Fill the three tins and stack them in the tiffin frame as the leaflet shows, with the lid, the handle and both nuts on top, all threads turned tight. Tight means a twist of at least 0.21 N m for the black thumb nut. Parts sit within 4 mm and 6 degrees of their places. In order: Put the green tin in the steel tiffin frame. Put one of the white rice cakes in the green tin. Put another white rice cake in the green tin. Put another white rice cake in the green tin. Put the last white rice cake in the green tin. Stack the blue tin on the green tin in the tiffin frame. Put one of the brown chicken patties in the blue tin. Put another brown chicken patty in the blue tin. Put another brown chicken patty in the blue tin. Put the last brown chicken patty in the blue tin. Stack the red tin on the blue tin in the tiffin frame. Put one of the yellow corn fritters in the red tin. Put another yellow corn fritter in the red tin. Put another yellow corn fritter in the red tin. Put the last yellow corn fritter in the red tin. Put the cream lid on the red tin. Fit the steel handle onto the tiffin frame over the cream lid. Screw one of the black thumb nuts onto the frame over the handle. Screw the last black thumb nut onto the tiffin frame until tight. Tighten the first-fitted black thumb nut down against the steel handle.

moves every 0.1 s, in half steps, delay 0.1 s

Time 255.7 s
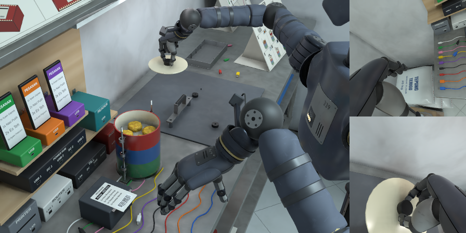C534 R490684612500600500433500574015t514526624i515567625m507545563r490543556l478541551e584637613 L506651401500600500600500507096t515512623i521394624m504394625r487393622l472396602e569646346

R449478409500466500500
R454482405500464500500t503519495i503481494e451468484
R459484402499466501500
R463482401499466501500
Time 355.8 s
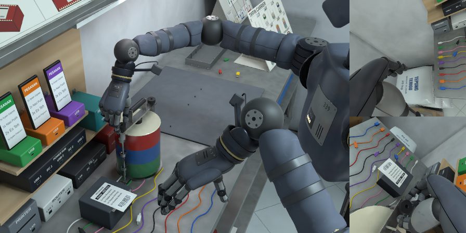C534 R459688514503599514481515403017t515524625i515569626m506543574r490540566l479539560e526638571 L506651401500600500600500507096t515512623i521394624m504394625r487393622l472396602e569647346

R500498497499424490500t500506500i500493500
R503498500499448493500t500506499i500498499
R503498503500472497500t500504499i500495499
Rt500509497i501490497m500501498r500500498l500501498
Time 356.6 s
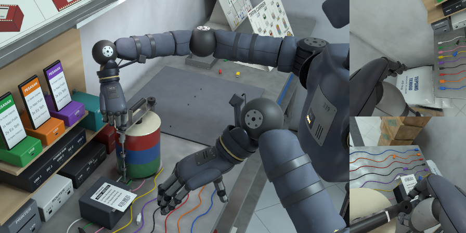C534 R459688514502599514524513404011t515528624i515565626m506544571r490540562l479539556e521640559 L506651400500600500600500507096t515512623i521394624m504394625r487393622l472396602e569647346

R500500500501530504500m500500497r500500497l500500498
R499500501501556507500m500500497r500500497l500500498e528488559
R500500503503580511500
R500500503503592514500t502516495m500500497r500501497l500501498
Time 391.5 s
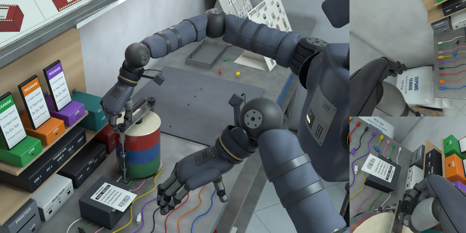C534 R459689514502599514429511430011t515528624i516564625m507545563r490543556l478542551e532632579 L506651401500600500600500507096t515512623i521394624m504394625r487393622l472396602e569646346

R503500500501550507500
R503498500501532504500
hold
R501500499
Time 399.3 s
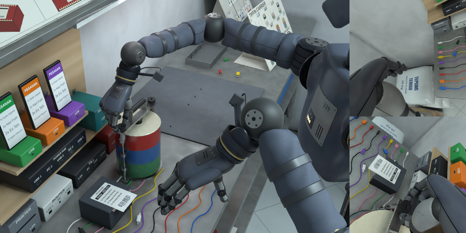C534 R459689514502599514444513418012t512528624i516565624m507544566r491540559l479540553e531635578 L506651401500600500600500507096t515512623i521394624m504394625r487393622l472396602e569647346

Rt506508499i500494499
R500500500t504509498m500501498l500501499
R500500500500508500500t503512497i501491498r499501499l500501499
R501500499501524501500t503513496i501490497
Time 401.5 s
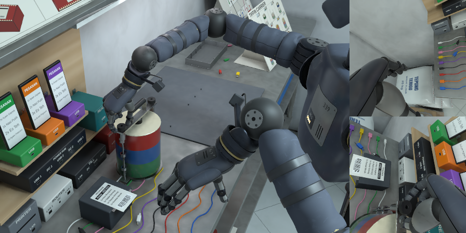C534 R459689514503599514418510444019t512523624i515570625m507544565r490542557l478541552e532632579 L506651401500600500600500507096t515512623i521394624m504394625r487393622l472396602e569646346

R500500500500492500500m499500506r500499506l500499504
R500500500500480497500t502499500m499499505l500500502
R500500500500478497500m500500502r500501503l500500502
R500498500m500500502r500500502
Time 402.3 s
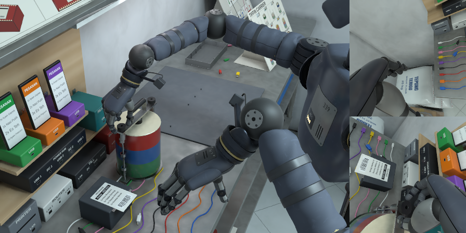C534 R459689514502599514425511435020t515522624i516571625m506543574r490540566l478539559e532633579 L506651400500600500600500507096t515512623i521394624m504394625r487393622l472396602e569646346

Ri500496500
Rt500503500i500496500
Rt500503500i500496500
Ri500496500
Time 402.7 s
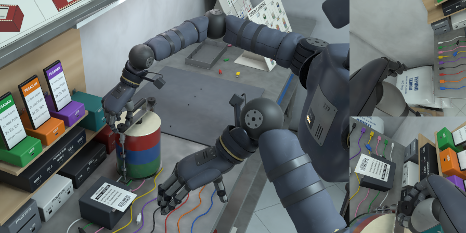C534 R459689514502599514425511435013t515526624i516566626m506543574r490540566l479539560e532633579 L506651401500600500600500507096t515512623i521394624m504394625r487393622l472396602e569646346

Rt500499500i500499500
Rt501512497i502487496m500500498r500500498l500501499
Rt502525492i504475490m500500497r500500497l500500497
Rt503533487i505468485m500500497
R500500500500508500500m500500497r500500497l501500497
R501500499500522503500t503533486i504469485m500500497r500500497
R503500500501542504500t504533486m500500497r500500497l501501498e500482497
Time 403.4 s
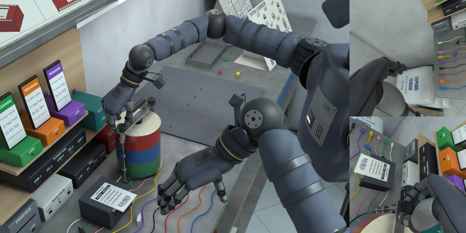C534 R459689514503599514422511438010t515528624i517563625m506544570r490540562l479539556e532633579 L506651401500600500600500507096t515512623i521394624m504394625r487393622l472396602e569646346

R501500501503562508500m500500497r500500497l500500498
R500500500503556508500
R500500503501528504500t511532486m500500497r500501497l500500498
R500500503500508500500
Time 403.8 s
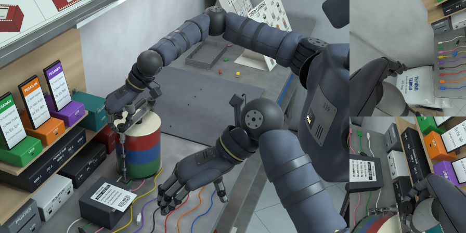C534 R459689513502599514405506470009t509529623i518563625m506544567r491540559l479539554e531630578 L506651400500600500600500507096t515512623i521394624m504394625r487393622l472396602e569646346

Rt513532486m500500497l500501498
Rt513532486m500501498r499501498
R500500503501508501500
R500500503501524501500t513533486m500501499r499501499l500501499
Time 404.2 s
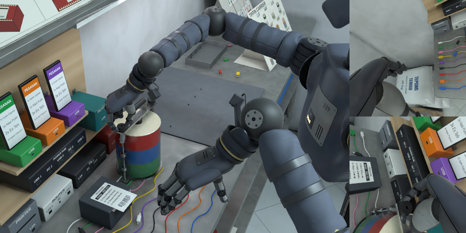C534 R459689514502599514404506472009t510529623i518563625m506544563r490541557l479540552e531630577 L506651400500600500600500507096t515512623i521394624m504394625r487393622l472396602e569646346

R500500503501534504500
R500500503501536504500t514533486r500502499
R501500501501528504500e489490480
R500500500501514501500
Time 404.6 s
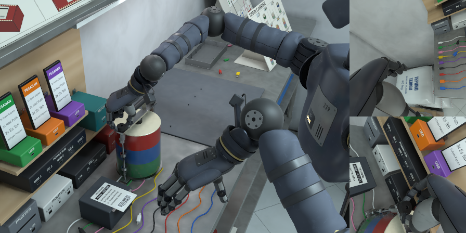C534 R459689514503599514400503495010t512529624i518563625m506545563r490543556l478541551e529629574 L506651400500600500600500507096t515512623i521394624m504394625r487393622l472396602e569646346

Rt508517495i501484494r500499500
R501500501500502500500t501500500i500500501
Rt501498500i500501500
Rt501497500i500502500
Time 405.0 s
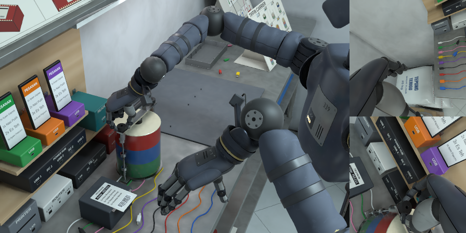C534 R459689514503599514400503498012t511528624i519565626m506545563r490542556l478541551e529629574 L506651400500600500600500507096t515512623i521394624m504394625r487393622l472396602e569646346

Rt502497500i500503499
Rt502493500i499506500m500499503r500499502l500499501
Rt502495501i497507500m500499507r500499503l500499503
Rt502497501i497503500m500498507r500499507l501498504
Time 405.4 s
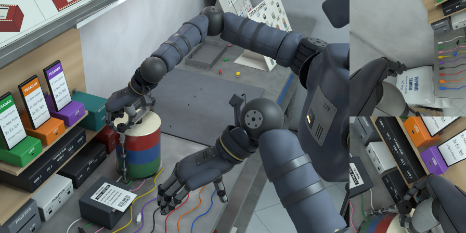C534 R459689514503599514400503499019t513522624i518570625m506544565r490542557l478541551e529629574 L506651401500600500600500507096t515512623i521394624m504394625r487393622l472396602e569646346

Rm500500506r500499506l501499505
Rt501501500m500500505r500499503
Rt501501500r500500502l500500503
Rr500500502
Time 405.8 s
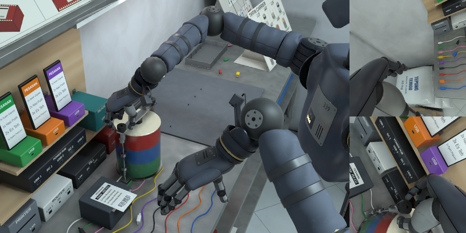C534 R459689514503599514400503499021t514521624i516572625m506543573r490540563l479539557e529629574 L506651400500600500600500507096t515512623i521394624m504394625r487393622l472396602e569646346

Rl500500502
R500500500500506500500r500500502
R500500500500514503500
R500500500501522504500i499500500
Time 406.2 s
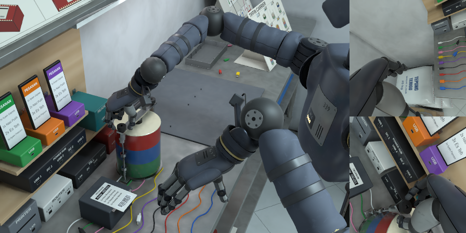C534 R459689514502599514400502504021t515522624i516572625m506543574r490540566l478539559e528629573 L506651401500600500600500507096t515512623i521394624m504394625r487393622l472396602e569646346

R501500499500524503500
R500500500500518503500
hold
R500500500500502500500
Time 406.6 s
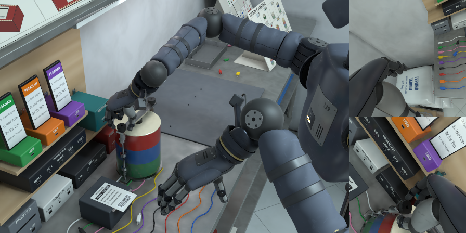C534 R459689514502599514401500516021t515522624i515572625m506543574r490540566l478539559e527629571 L506651400500600500600500507096t515512623i521394624m504394625r487393622l472396602e569646346

hold
Rt500505500i500496500
hold
Rt500505500i500495500
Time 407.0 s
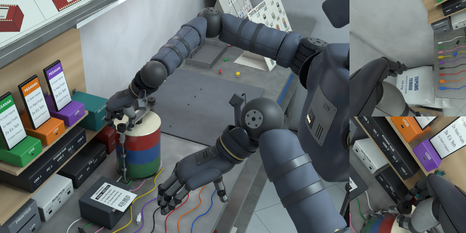C534 R459689514502599513401500517016t515525624i515569625m506543574r490540566l478539559e527629570 L506651401500600500600500507096t515512623i521394624m504394625r487393622l472396602e569646346

Rt500504500i500495500
Rt500504500i500495500
Rt500499500i500498500
Rt501513497i502488497m500500499r500500499
Rt502526491i504476491m500500497r500500497l501500497
Rt504535485i506468485
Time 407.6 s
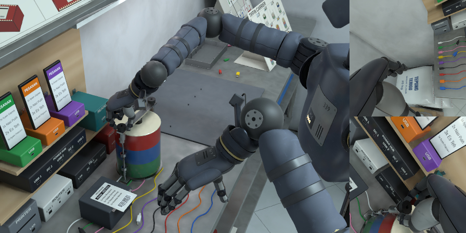C534 R459689514502599513401500517011t515528625i515565625m506543573r490540565l478539559e527629570 L506651401500600500600500507096t515512623i521394624m504394625r487393622l472396602e569646346

Rm500500497r500500497
R500498500501508501500t503534485i506467485m500500497r500500497l501501498
R500498500501524504500m500500497l501501498
R500498500500542506500m500500497r500500497l500500498
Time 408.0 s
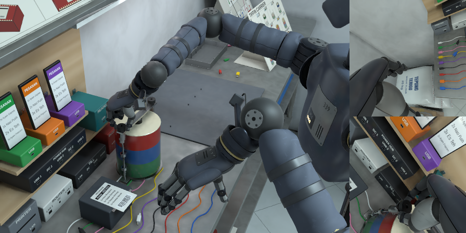C534 R459689514502599514402499522009t516530624i516564625m507543569r490540561l479540555e526629569 L506651401500600500600500507096t515512623i521394624m504394625r487393622l472396602e569646346

R500500500501562507500m500500497l500500498e476496448
R500500500503556508500m500500497r500501497l500500498
R501498501501528504500t509533486m500500497l500501498
Rt512534486m500501498
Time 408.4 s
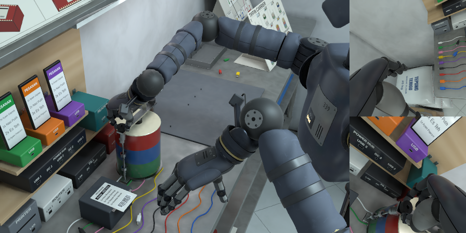C534 R458689513502599514417494555008t508531623i517563625m507543565r490541558l479540553e522629561 L506652400500600500600500507096t515512623i521394624m504394625r487393622l472396602e569646346

Rt514533486m500501498r499501498l500501499
hold
R501498501503506500500t514534485i504469485m500501499r500501499l500501499
R501498501501516501500
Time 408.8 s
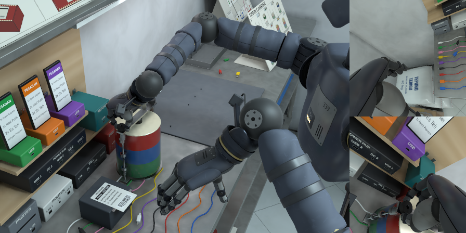C534 R458689514502599513418494557009t509530624i518563625m507545563r490542556l478541551e522629560 L506651400500600500600500507096t515512623i521394624m504394625r487393622l472396602e569646346

R503498503500522503500
R503498503500524503500t516534485r499501500
R504498501501518501500
R504498501
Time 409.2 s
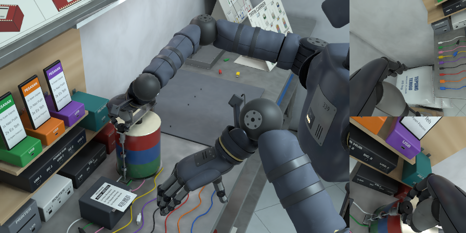C534 R458689514502599513427493568009t508530624i516563625m507545563r490543556l478542551e520630556 L506651400500600500600500507096t515512623i521394624m504394625r487393622l472396602e569646346

R504498501501504501500t510518495i502484495
Rt499500500i500499500r501500500
Rt500498500i500501500
Rt500497500i499502500
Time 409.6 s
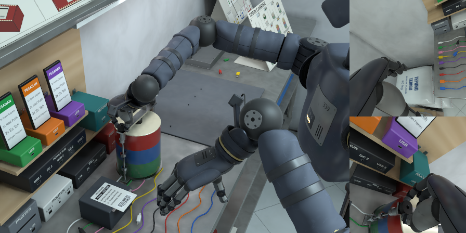C534 R459689514502599514429492570011t507529624i517565626m507545563r490543556l478542551e520630556 L506651400500600500600500507096t515512623i521394624m504394625r487393622l472396602e569646346

Rt501497500i500503500
Rt502492500i499507500m500499503r499499502l500499501
Rt504494500i499508499m500499506r499500504l501497503
Rt505496501i499504500r500499504l500499504
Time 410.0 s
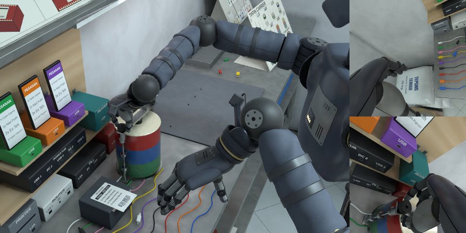C534 R459689514502599514429492570019t509523624i516571626m507544564r490542557l478541551e520630556 L506651401500600500600500507096t515512623i521394624m504394625r487393622l472396602e569646346

Rt504500500i499500500m500500506r500497504l500499503
Rt503501500m500500505r500498504l500501504
Rm500499505r500498503l501499504
Rm500500502r500500502l501499504
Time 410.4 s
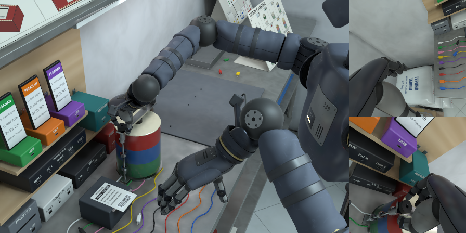C534 R459689514502599514429492570021t514522624i515572625m507544572r490540563l478540556e520630556 L506651401500600500600500507096t515512623i521394624m504394625r487393622l472396602e569646346

Rm500500502r500500502
hold
Rr500501501
R500500500499492499500r500501501
R500500503499476496500
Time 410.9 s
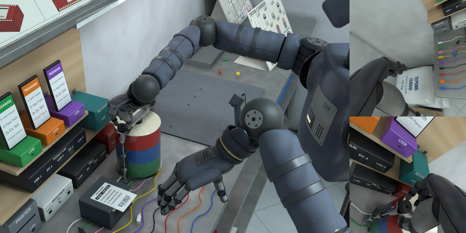C534 R459689514502599514428492569021t514522624i515572625m507544574r490540565l479539560e520630557 L506651400500600500600500507096t515512623i521394624m504394625r487393622l472396602e569646346

R500500503499452493500
R500500503497424489500e528490565
R501498501497406486500
R501498501497402486500
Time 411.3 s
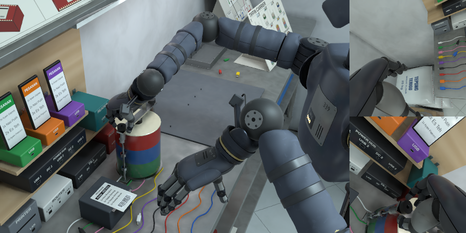C534 R459689514503599514405499532021t514522624i515572625m507544574r490540566l479539560e526628569 L506651400500600500600500507096t515512623i521394624m504394625r487393622l472396602e569646346

R500500500496414490500e531504554
R499500501496440493500
R500498500499466496500
R499498499499486499500
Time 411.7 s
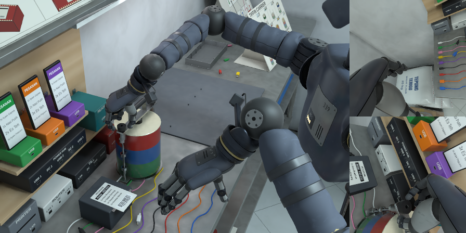C534 R459689514503599514403506478021t514522624i515572625m507544574r490540566l479539560e530629577 L506651401500600500600500507096t515512623i521394624m504394625r487393622l472396602e569647346

R500500500
hold
Rt500504500i500495500
hold
